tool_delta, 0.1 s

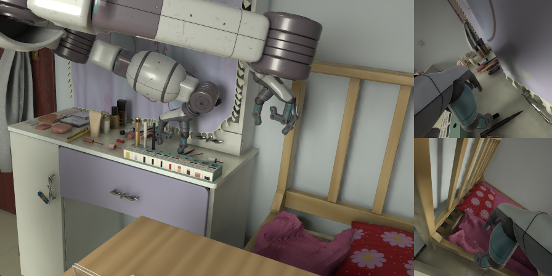R 226 366 1217, -10 99 5, 87 12 -48, 44, tips 20 14 150, 22 102 151, 9 54 93. L -92 523 1404, -10 99 6, 85 12 -52, 44, tips 22 -14 150, 22 -102 151, 9 -55 93. Base. Camera 551, 3 33 94, 100 -8 0

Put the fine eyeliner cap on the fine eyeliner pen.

R500500500500500500499t500500501i500500500m500500500 L500486503501500500499t503500500m500500499 B500500500
